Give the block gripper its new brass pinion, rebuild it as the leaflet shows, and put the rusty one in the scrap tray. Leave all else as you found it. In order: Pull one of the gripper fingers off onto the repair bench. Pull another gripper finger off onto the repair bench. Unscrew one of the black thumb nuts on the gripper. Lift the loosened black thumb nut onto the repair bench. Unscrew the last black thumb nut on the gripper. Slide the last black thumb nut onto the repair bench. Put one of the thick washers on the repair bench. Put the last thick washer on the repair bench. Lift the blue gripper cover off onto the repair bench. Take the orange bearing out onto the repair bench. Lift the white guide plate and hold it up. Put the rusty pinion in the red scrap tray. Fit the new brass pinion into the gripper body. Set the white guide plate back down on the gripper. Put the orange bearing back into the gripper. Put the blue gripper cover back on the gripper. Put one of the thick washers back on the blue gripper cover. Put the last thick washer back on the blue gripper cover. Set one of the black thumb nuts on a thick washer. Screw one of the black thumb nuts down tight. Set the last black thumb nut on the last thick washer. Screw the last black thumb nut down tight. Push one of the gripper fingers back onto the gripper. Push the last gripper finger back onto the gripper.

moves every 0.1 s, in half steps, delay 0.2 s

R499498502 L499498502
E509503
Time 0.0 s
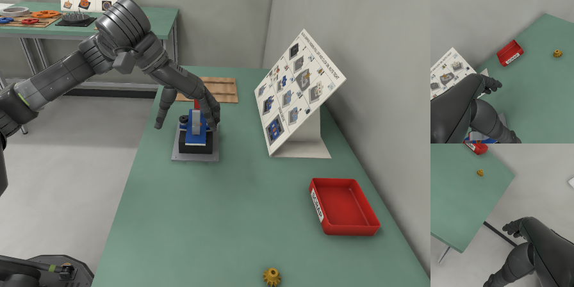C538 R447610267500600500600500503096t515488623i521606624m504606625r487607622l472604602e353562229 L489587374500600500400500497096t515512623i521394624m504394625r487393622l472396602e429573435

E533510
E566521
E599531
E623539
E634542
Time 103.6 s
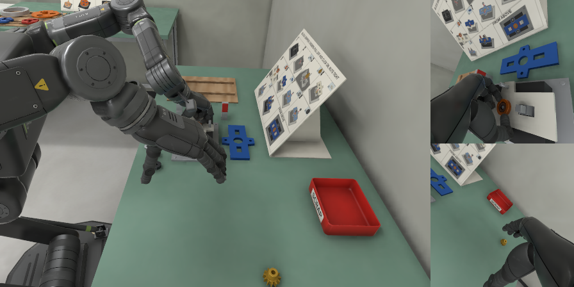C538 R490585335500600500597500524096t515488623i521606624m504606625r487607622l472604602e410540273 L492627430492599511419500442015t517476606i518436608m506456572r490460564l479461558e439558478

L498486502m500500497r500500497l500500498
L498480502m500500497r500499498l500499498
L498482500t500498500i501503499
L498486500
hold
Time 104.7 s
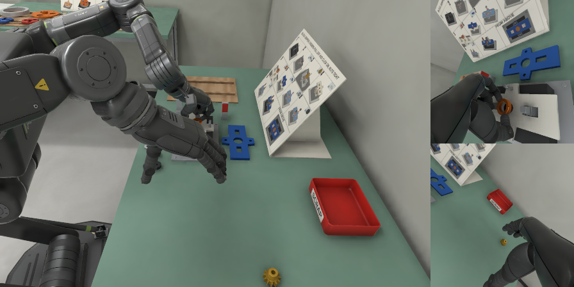C538 R490585335500600500597500524096t515488623i521606624m504606625r487607622l472604602e410540273 L491623430491599511419500442015t517476607i518436607m506456567r490459560l479459554e439556478

L410476553
L406496558i500504499r499499499
L410522555t499497499m500499499r499499498l500500499
L421544548i501505498m500499498l500500498
L444572533t500496498i501506497m500500497r500499498l500499498
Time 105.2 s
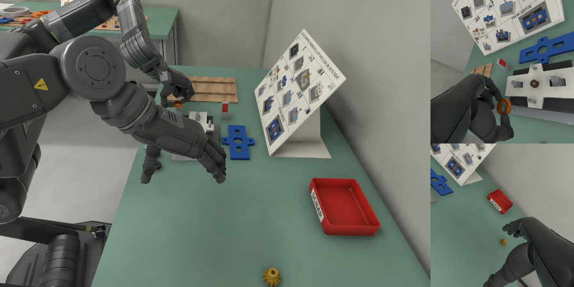C538 R490585335500600500597500524096t515488623i521606624m504606625r487607622l472604602e410540273 L474615440492599511419500442015t517476607i518436608m506456567r490459560l479459554e429549492

L468592518t500498499i501506498m500500497r500499498e511544509
L487594508t500500499i500504499m500500499
L496582502m500500501r500500501l500501501
L500556502i501504498m500500502
L498538500t500499499i500502499m500500501
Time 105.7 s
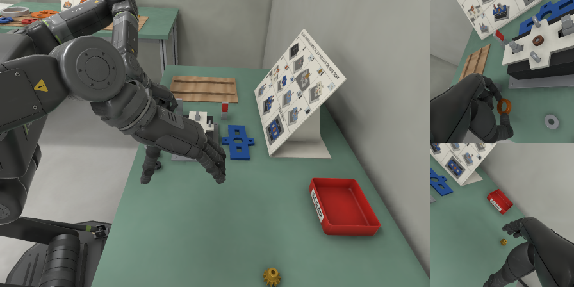C538 R490585335500600500597500524096t515488623i521606624m504606625r487607622l472604602e410541273 L462633447492599511419500442015t517475607i518436608m506456564r490457557l478458552e427558499

L498516500t500499500i500501500m500500499r500500499l500499500
Lt500500501i500499500l500499499
L498500502t500502500i500499500
Lt500503500i500498500
Lt500503500i500497500
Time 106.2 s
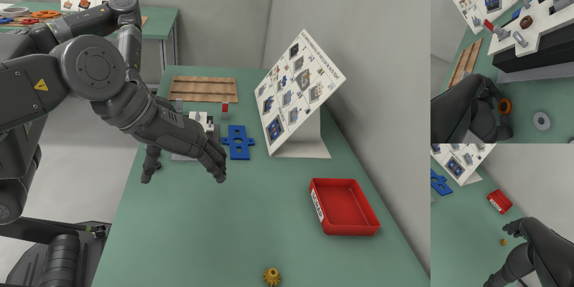C538 R490585335500600500597500524096t515488623i521606624m504606625r487607622l472604602e410541273 L462642447492599511419500442015t516476607i518436608m506456564r490458558l478458552e430564498

Lt500505500i499492500m500500501r500500501l501500501
Li498489500m500501505r500502503l500500503
Lt500501500i498489500m500501507r500502506l501502505
Lt500499500m500501507l500501503
Li499496500m500500505r500500504l501502504
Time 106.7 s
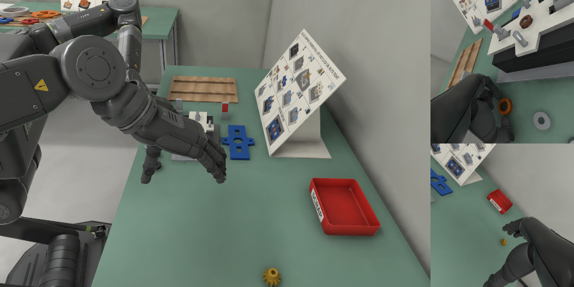C538 R490585335500600500597500524096t515488623i521606624m504606625r487607622l472604602e410541273 L462642447492599511419500442024t517481607i517429607m506456566r490458558l478458553e430564499

Lr500500502
Li499500500m500499502r500500502l501501503
Li500501500r500500502
Li500502501
Li500503501
hold
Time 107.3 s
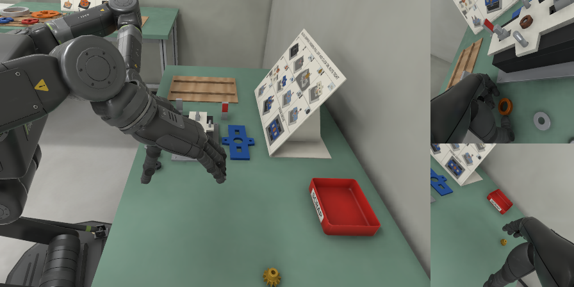C538 R490585335500600500597500524096t515488623i521606624m504606625r487607622l472604602e410541273 L462642447492599511419500442026t517480607i516423608m506456574r490460566l479461560e430564499

Ri501500500r500492501l500499501 Li500503500
Ri502500500m501500500r500462496l502480507
Rm502500500r502437471l505448498
Ri502500500m502500500r502446450l507437471 Li500501500
Rr502473451l505458452 Li500501500
Rr501495472
Rl500500482
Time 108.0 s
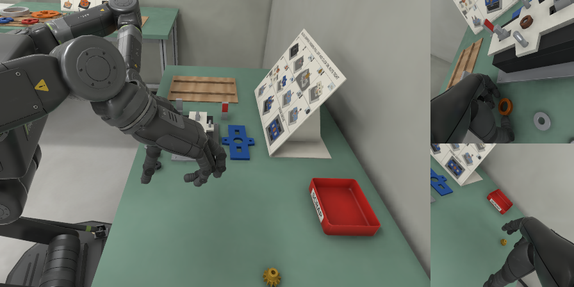C538 R490585335500600500597500524096t515488623i523605624m506606625r489545595l477552600e410541273 L462642447492599511419500442025t516480607i516426608m506456574r490460566l479461560e430564499

Rl500501496
R498498500r500500499l501500498
R500502496502504500500l501501499
R501506488506508499500
R502514482512514499500
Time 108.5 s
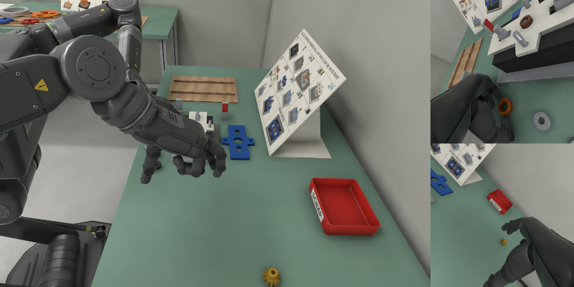C538 R490585335500600500597500524096t515488623i524605624m506606625r490540567l478539561e410541273 L462642447492599511419500442024t516480607i516426607m506456574r490460566l479461560e430564499

R501522478518518500500
R503530477522520499500
R506538483526522501500
R510546497531522502500e507584473
R512552517532520502500e517596478 Li500499500
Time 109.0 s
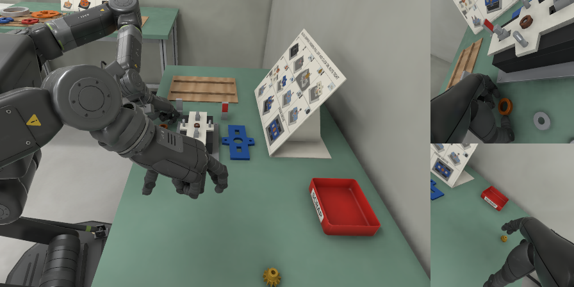C538 R491590330501599512599497512096t515488623i524605624m506606625r490540566l479539560e408551268 L462642447492599511419500442024t516480607i516427607m506456574r490460566l479461560e430564499

R513554539532516502500e531602488
R511552561531512504500e544598501
R512544585531508504500e558594511
R510534603529502503500e567586524
R506520618526496499500e572570532
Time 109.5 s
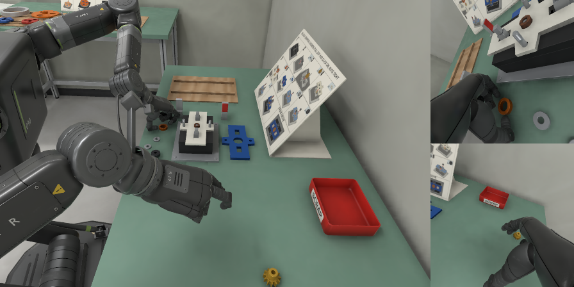C538 R494603337503592539600499495096t515488623i524605624m506606625r490540566l479539560e414575264 L462642447492599511419500442025t516480607i516426607m506456574r490460566l479461560e430563498

R499514621522494499500e573556538
R492502620520492498500e572540544
R487494610516492498500e568526544
R482492599512490497500e560516543
R482490581508492497500e551508540
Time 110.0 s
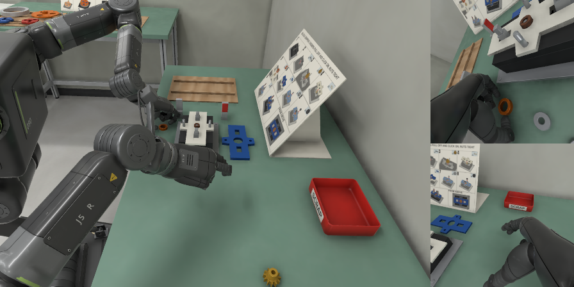C538 R496608366501581559600501498096t515488623i524605624m506606625r490540566l479539560e433592272 L462642447492599511419500442025t516480607i516426607m506456574r490460566l479461560e430563498

R483490560506494497500e536502530 Li500500501
R487494540504496498500e522500519
R492496521502496498500
hold
hold
